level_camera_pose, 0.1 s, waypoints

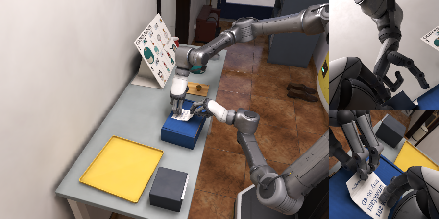R 74 780 934, 4 99 12, -36 13 -92, 56, tips 13 14 134, 25 87 135, 6 86 135, -11 43 72. L 130 764 870, -74 60 29, 56 80 -22, 0, tips 17 -43 133, 25 -58 135, 7 -58 135, -11 -47 60. Base. Camera 875, 0 65 76, 100 0 0
R519695483504599512464513408056t500500500i500500500m500500500r500500500 L532691468426560529556580478000t500500500i500500500m500500500r500500500 B500500500

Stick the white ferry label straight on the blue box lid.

R519696484505599513462514408058i500502500m501504501 L532691468428563528559577477000t500501500i500499499 B501500500
